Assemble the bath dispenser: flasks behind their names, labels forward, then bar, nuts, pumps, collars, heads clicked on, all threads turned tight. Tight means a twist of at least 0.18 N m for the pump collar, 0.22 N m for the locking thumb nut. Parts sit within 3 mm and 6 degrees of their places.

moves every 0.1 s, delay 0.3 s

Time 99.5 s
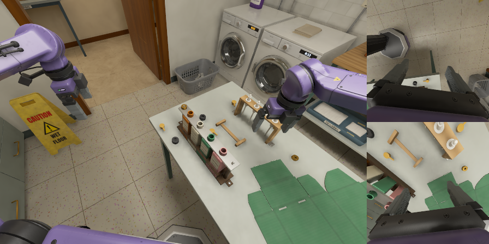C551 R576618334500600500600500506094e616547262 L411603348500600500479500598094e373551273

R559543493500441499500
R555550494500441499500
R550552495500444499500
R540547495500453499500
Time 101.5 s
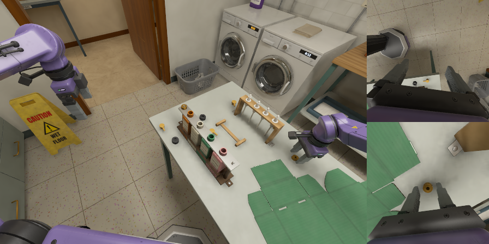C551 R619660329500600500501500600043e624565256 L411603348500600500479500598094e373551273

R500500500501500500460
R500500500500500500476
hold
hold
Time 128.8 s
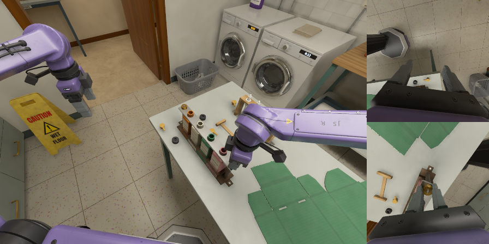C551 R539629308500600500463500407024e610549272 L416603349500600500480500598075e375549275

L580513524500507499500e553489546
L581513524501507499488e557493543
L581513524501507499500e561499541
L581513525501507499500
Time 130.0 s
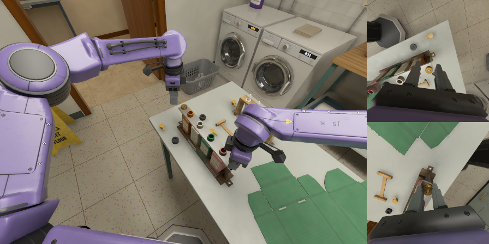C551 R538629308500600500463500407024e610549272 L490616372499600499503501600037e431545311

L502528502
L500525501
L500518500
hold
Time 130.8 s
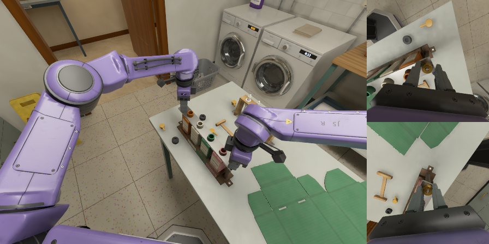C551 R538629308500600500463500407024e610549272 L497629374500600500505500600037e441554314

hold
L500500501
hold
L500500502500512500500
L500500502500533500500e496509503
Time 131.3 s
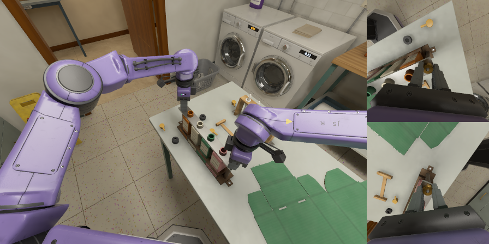C551 R538629308500600500463500407024e610549273 L497629374500600500505500600024e441554315

L500500502500554500500
L499500502500567500500
L499500502500559500500
L499500502500539500500
L500501502
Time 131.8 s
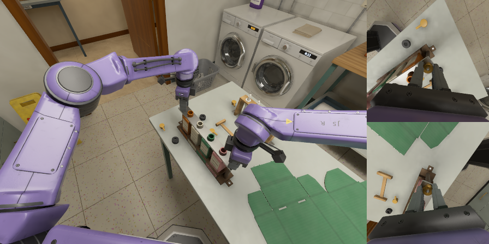C551 R538629308500600500463500407024e610549273 L497629373500600500532500595024e440556315

hold
hold
hold
R500500501500501500512 L500501502500501500512
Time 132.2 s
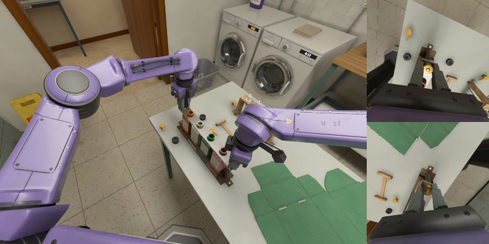C551 R538629308500600500463500407024e610549272 L497629374500600499573501568024e439558316

hold
L500500501
R500500499500500500500 L500499500
R500498499 L500497500
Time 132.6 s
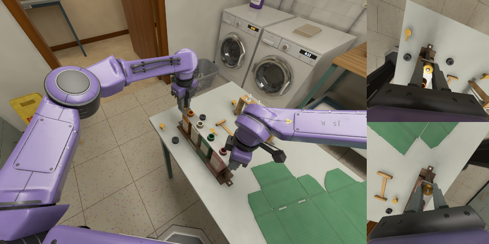C551 R538629308500600500463500407026e610549273 L497629374500600499575501566025e439559316

R500488499 L500488500
R502476502500499500540 L499475499501499500530e496491499
R513469512500498500540 L491462497501495500500
R527469524500496500540 L481452494500490500540
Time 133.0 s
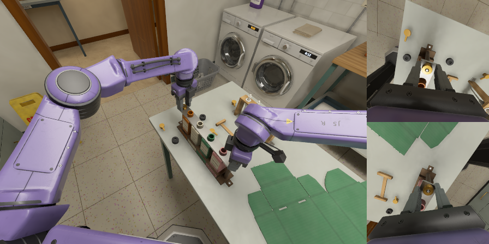C551 R538629308500600500462500407036e610549272 L497629374500600499576501565036e439559316

R544477539500494500518 L466446489500484500500
R557486550500492500500 L452446486500478500500
R564495557500491500500 L438457481500474500500
R567499560500491499500 L427472478499472500500e434475472
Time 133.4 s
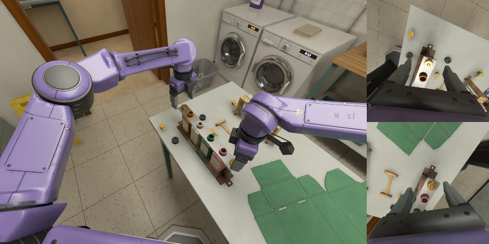C551 R542621311500600500464500407087e611546268 L495619373500600500573500569094e436554314

R567500560500491499500 L420486475499473500500e431485469
R567500560501491499500 L417495475499473500500e432493466
R566500559501491499500 L416499475499474500500e435498462
R564501556501492499500 L417501474498473500500e439503459
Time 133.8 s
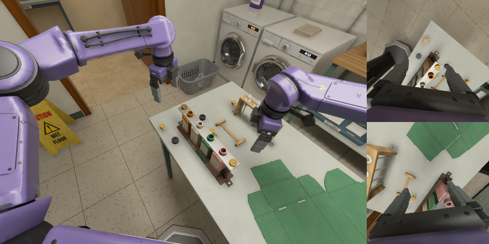C551 R558617326499600500472499404094e614547265 L480605369500600501555499583094e419542307

R554501547501493499500 L417501474498473500500e442509457
R540501536501495499500 L418501474499474501500e446515455
R523500522 L418501475499474501500e451520455
R511500510501498499500 L423501475499476501500e457525457
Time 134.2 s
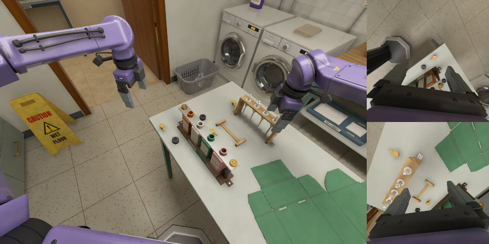C551 R580617345499600499482499402094e612549270 L454603361500600501528499596094e397540295

L436501479499480500500
L452501484499485500500
L472501491499491501500
hold
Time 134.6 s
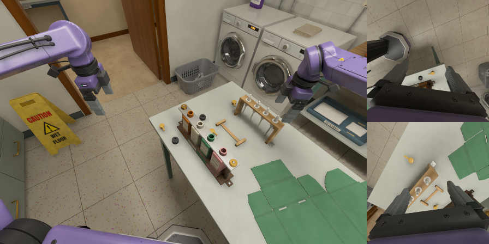C551 R593617356499600499487499401094e608551275 L427603353500600501498499600094e379546280

R500501501
hold
L499500499
hold
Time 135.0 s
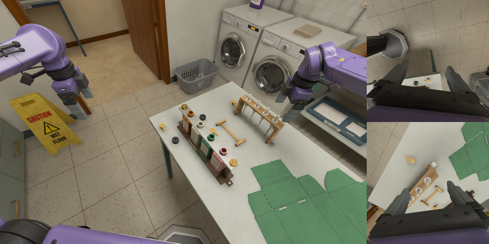C551 R594617357500600500488500401094e609551275 L412603348501600500482500598094e374552273

hold
hold
L499500500
hold
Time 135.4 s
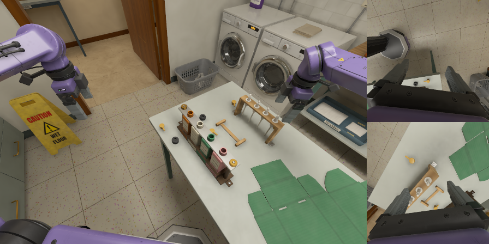C551 R593617357500600500488500401094e608551275 L411603348500600500481500598094e373552273

hold
hold
hold
hold
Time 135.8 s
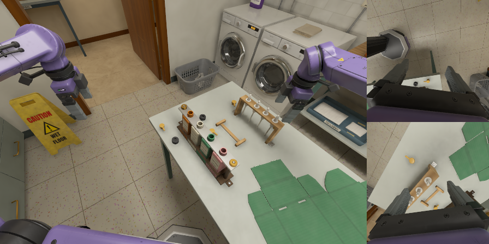C551 R593617357500600500488500401094e608551275 L411603348500600500481500598094e373552273

R500509500500500500460
R500518500500500500460
R500528500500500500460
R500531500500500500478
R500530500
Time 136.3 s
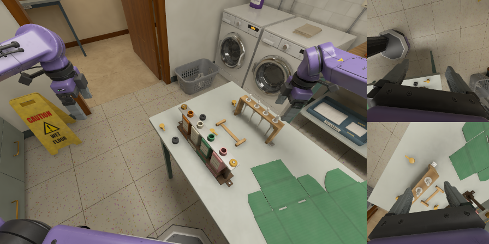C551 R593618357500600500488500401064e608551275 L411603348500600500481500598094e373552273

R500525500
R500516499
R500508499
hold
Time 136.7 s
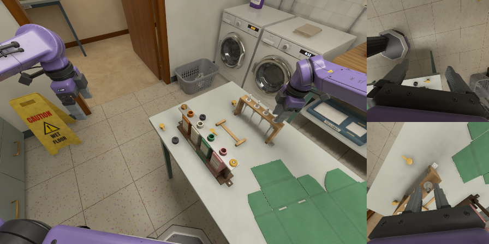C551 R593628357500600500488500401032e609555276 L411603348500600500481500598094e373552273

R500500500500500500468
hold
hold
hold
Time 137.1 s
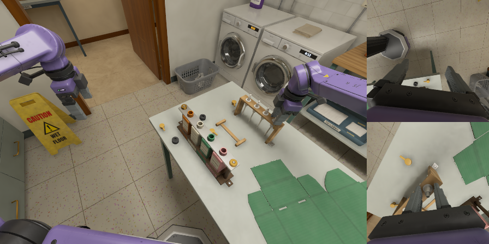C551 R593631357500600500488500401032e609557277 L411603348500600500481500598094e373552273

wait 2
R500487500
R500473500
R500450500
R500434499
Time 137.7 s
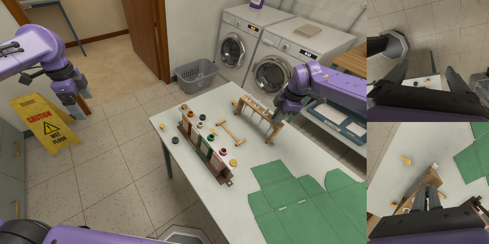C551 R593631357500600500488500401011e609557277 L411603348500600500481500598094e373552273

R500422500
R499417499
R494417497
R486422492
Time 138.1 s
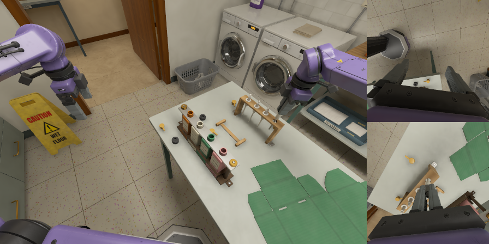C551 R593615357500600500488500401011e608552275 L411603348500600500481500598094e373552273

R468444480
R449467467
R435488458
R429496454
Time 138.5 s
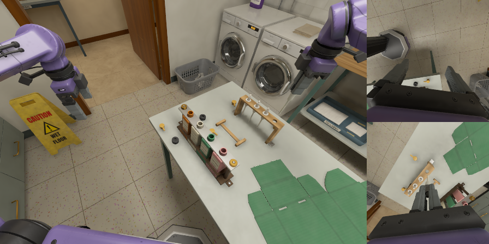C551 R591589356500600500488500401011e604541273 L411603348500600500481500598094e373552273

R427500453
R427501453
R427501453
R427502454
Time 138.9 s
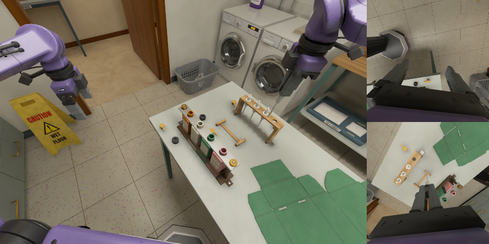C551 R570583343500600500488500401011e605535267 L411603348500600500481500598094e373552273

R430507456
R437515460
R455524471
R473528483
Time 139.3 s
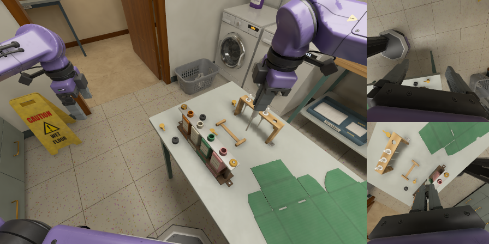C551 R547583328501600500488500401011e604532266 L411603348500600500481500598094e373552273

R489523493
hold
hold
hold
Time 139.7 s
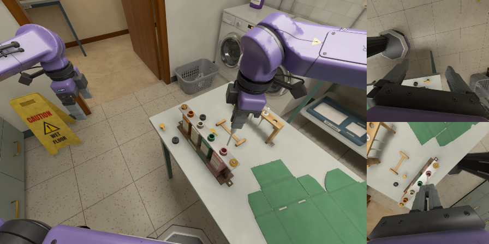C551 R533589319501600500488500401011e600532269 L411603348500600500481500598094e374552273

hold
R499512500
R498525500
R499540500
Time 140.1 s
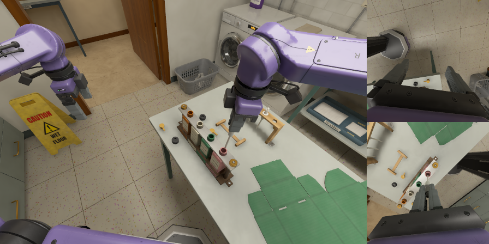C551 R532592318500600500488500401011e600533270 L411603348500600500481500598094e373552273

R499546499
R500548500
R500545499
R500536500
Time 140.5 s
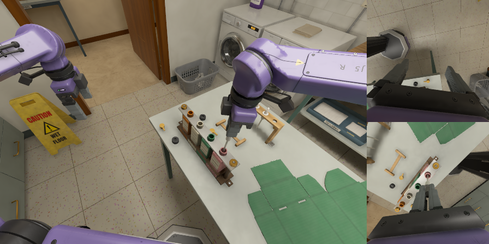C551 R532601318500600500488500401011e601535272 L411603348500600500481500598094e373552273

R500527499
R500520500
R500518499
R500520499
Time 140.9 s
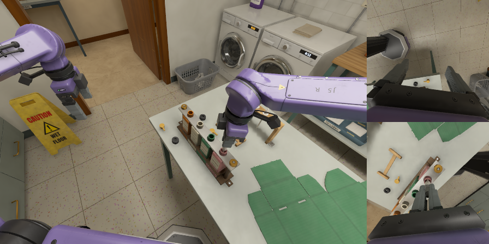C551 R532615318500600500488500401011e601541276 L411603348500600500481500598094e373552273

R500521500
R500516500
hold
hold
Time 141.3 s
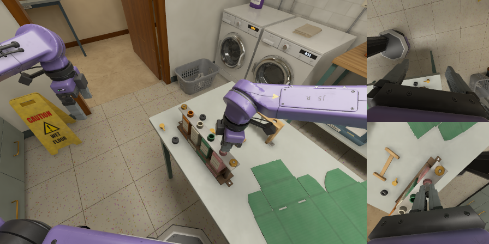C551 R532621318500600500488500401011e601543278 L411603348500600500481500598094e373552273

hold
R500501500500500500516
hold
hold
hold
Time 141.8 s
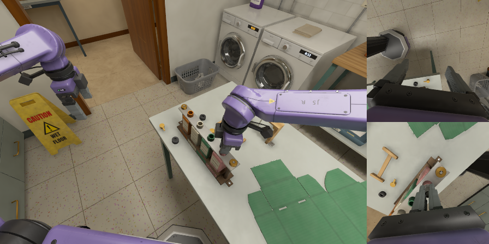C551 R531624318500600500488500401011e601545279 L411603348500600500481500598094e373552273

R500493500
R500482500
R504471503500500500540
R511464509500500500540
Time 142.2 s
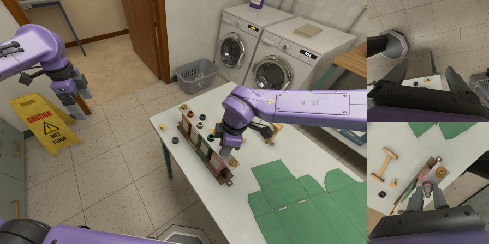C551 R531625318500600500488500401027e601545279 L411603348500600500481500598094e373552273

R524465521500500500540
R539472534500500500531
R551482545
R558491551
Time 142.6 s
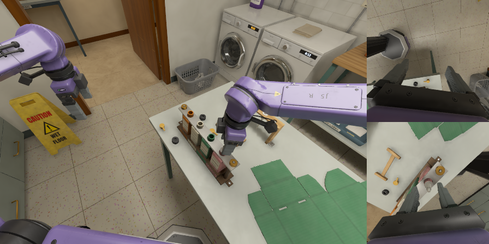C551 R533617319500600500488500401063e602542276 L411603348500600500481500598094e373552273

R560497554
R561500554
R561502554
R561505554
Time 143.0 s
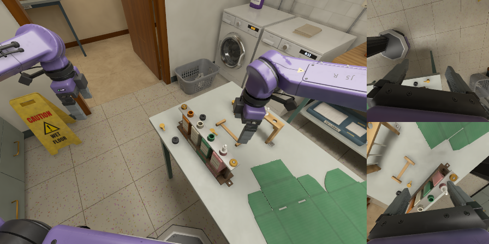C551 R547610332499600500488500401094e605541273 L411603348500600500481500598094e373552273

R560510553
R557517551
R549520544
R538520534
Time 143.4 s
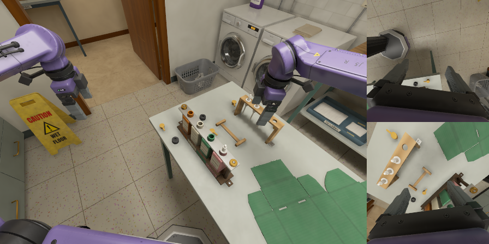C551 R566610350499600499488499401094e604544276 L411603348500600500481500598094e373552273

R525515522
R513509511
hold
R501501501501500499500
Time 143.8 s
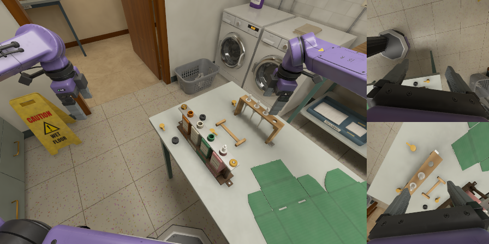C551 R582614363499600499488499401094e599551283 L411603348500600500481500598094e373552273

hold
hold
R499509500500500500460
R499518500500500500460
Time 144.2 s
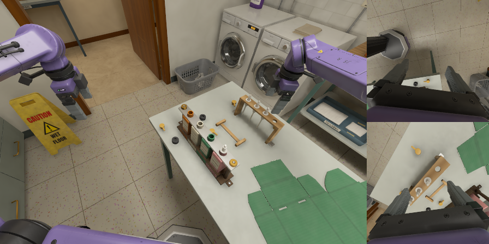C551 R587617367500600500488500401094e598553285 L411603348500600500481500598094e373552273

R499528500500501500460
R500531500500501500474
R500530500
R500526500
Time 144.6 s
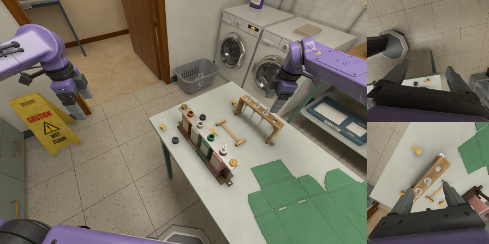C551 R587619367500600500488500401058e598554285 L411603348500600500481500598094e373552273

R500517500
hold
hold
R500500500500500500468
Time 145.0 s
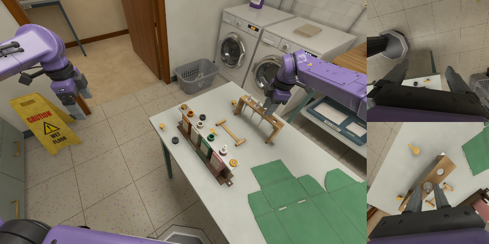C551 R586629368500600500487500401032e599558286 L411603348500600500481500598094e373552273

hold
hold
hold
hold
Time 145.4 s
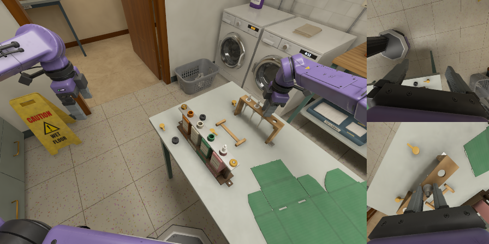C551 R586631368500600500487500401012e599559287 L411603348500600500481500598094e373552273

hold
R500487500
R500472500
R500450500
R500434499
R500422499
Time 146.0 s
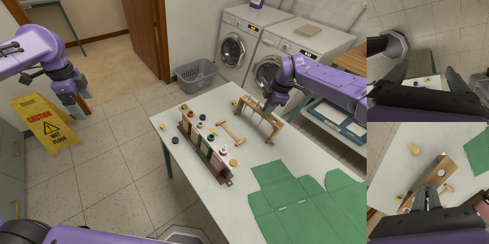C551 R586630368500600500487500401011e599559286 L411603348500600500481500598094e373552273

R499417499
R494417497
R485422492
R466443482
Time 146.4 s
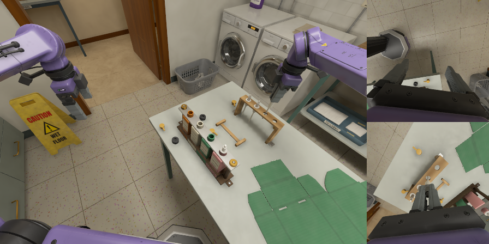C551 R587609368500600500487500401011e597551285 L411603348500600500481500598094e373552273

R446467471
R432488463
R426497459
R425500458
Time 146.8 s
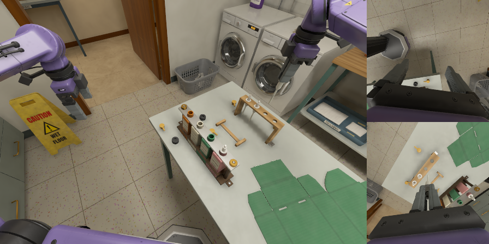C551 R580585364500600500487500401011e592540282 L411603348500600500481500598094e373552273

R424501458
R424500459e489487496
R424502459
R427507460
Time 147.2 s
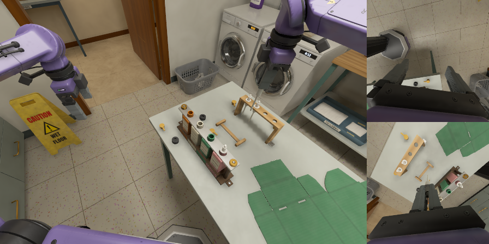C551 R557583352501600500487500401011e593534277 L411603348500600500481500598094e373552273

R433515463
R452523474
R472528485
R489523494
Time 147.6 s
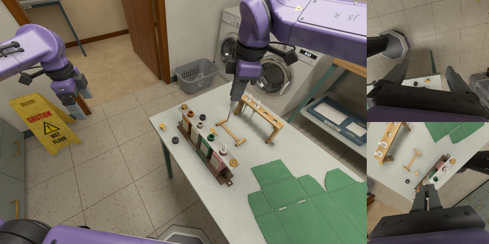C551 R532584338501600500487500401011e589530276 L411603348500600500481500598094e373552273

hold
hold
hold
hold
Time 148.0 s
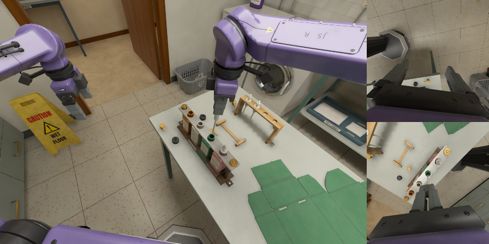C551 R523592333501600500487500401011e587531279 L411603348500600500481500598094e373552273

hold
R500512500
R500526500501500500500
R500540500
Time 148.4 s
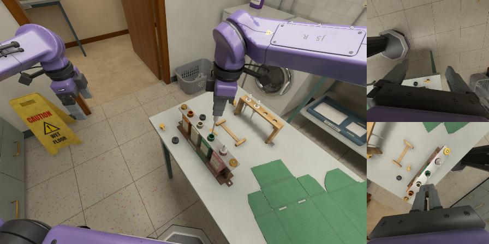C551 R523592333500600500487500401011e587532280 L411603348500600500481500598094e373552273

R500546500
R500547500
R500545499
R500536499
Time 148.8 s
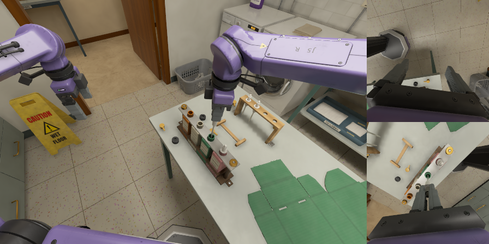C551 R522601333500600500487501401011e587534281 L411603348500600500481500598094e373552273

R500527499
R500520500
R500519500
R500520500
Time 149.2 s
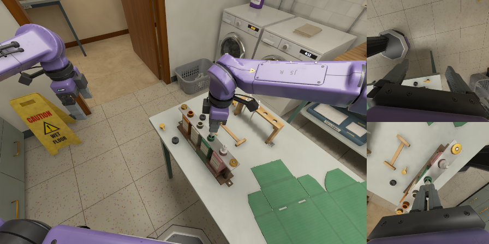C551 R522615333500600501487501401011e588540285 L411603348500600500481500598094e373552273

R500521500
R500516499
R500509500
hold
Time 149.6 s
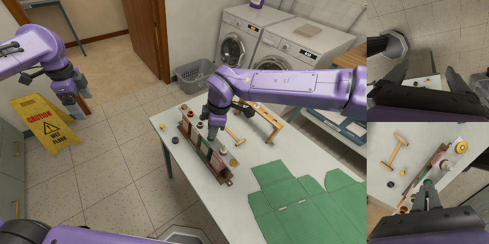C551 R522621333500600501487501401011e588543286 L411603348500600500481500598094e373552273

hold
hold
R500501500500500500516
hold
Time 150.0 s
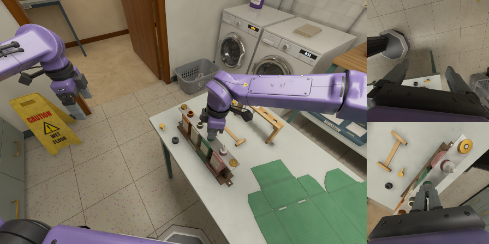C551 R522624333500600501487501401011e588545287 L411603348500600500481500598094e373552273

hold
hold
R500497500
R500489500
R500478500500500500538
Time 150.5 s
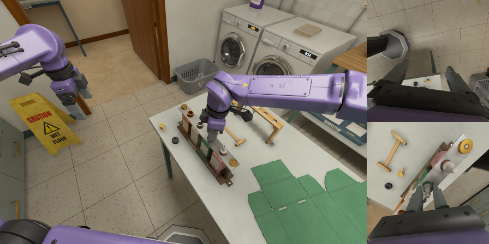C551 R522625333500600501487501401027e588545287 L411603348500600500481500598094e373552273

R501466500
R500459499500500500540
R500459499500500500537
R500466499
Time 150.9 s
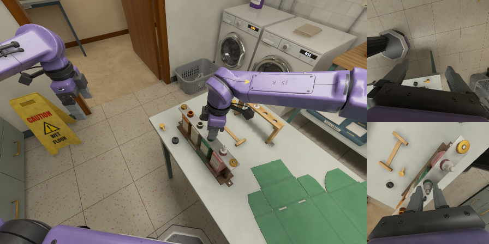C551 R522622333500600501487501401027e588544287 L411603348500600500481500598094e373552273

R500478500
hold
hold
hold
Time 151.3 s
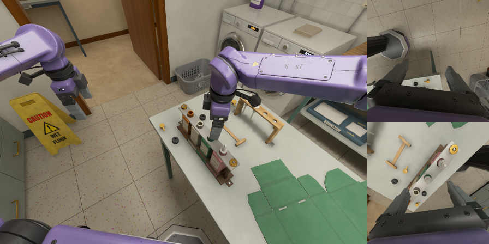C551 R522608333500600501487501401094e589539284 L411603348500600500481500598094e373552273

hold
B501500500
B509500500
B524500500
B541500500
